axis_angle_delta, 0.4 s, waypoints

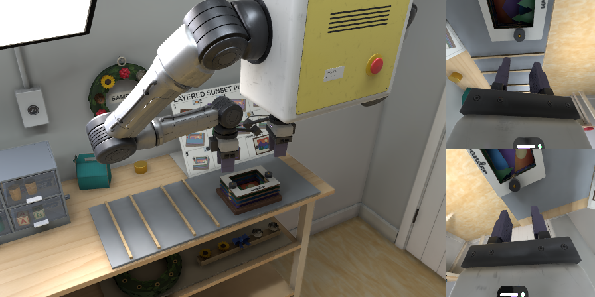R 242 -104 172, 0 0 -100, 96 -27 0, 37. L 247 86 172, 0 0 -100, -96 27 0, 37. Base. Camera -609 592 814, 74 -43 -51, -50 -87 1

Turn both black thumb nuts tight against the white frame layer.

right position: -0.1 -5.2 1.1
left position: 0.1 5.1 1.1; rotation: 0.73 0.65 0.23 0.2
base: 0.0 0.0 0.0
